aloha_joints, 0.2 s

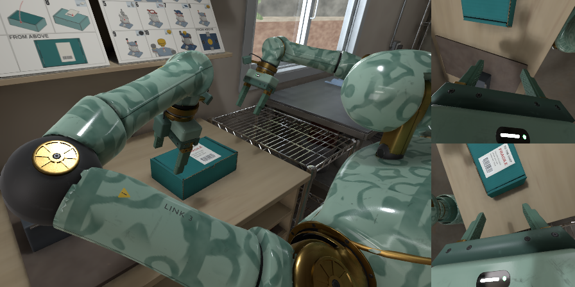R joints 137 38 -112 70 -73 96 -85, 617 -199 199, 5 46 -89, 100 -10 1, 80. L joints 140 44 -95 113 141 -116 16, 501 192 200, 30 5 -95, -95 1 -30, 80. Torso joints 196. Base. Camera 37 471 521, 65 -59 -47, -65 -75 5
[2.437, 0.772, -1.661, 1.978, 2.460, -2.016, 0.284, 0.73, 2.388, 0.658, -1.959, 1.230, -1.274, 1.680, -1.485, 0.73, 0.196, 0.000, 0.000, 0.000]

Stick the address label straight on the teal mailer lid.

done
